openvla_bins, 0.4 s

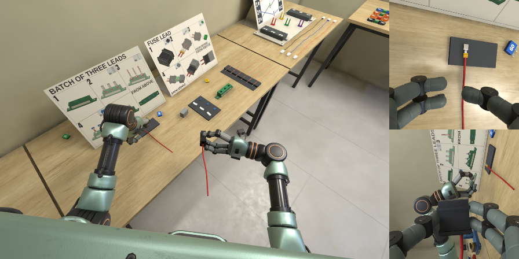R 40 34 647, -95 -23 21, 3 60 80, 33, tips 0 -25 145, 12 26 147, -12 25 146. L -235 15 780, -1 25 97, 65 -73 19, 16, tips 0 17 130, 12 -16 131, -12 -16 130. Base. Camera 725, 0 -57 -82

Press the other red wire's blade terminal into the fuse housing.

128 128 128 128 128 128 37 128 128 128 128 128 128 128 128 128 130 126 145 103 129 130 33 128 128 128 128 128 128 128 128 128 128 128 128
